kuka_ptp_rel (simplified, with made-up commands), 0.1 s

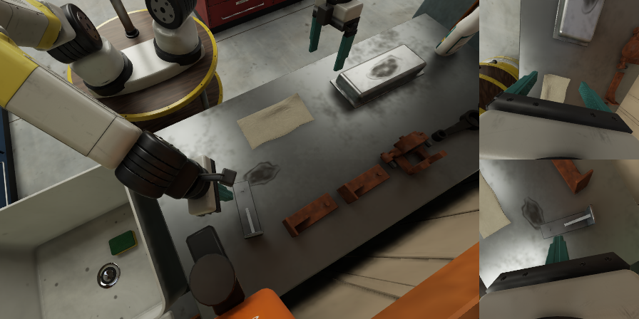R joints 7 42 29 87 -16 47 -47, 677 36 96, 11 32 -94, 95 -32 0, 0. L joints 43 9 5 107 -2 49 -129, 466 463 168, 18 0 -98, 98 -1 18, 100. Camera 815 13 629, -36 17 -92, 47 88 -3

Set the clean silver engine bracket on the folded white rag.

R: PTP_REL {A1 1.40, A2 0.01, A3 0.93, A4 0.74, A5 0.55, A6 -1.22, A7 -1.26}
R: GRIP(0.4)
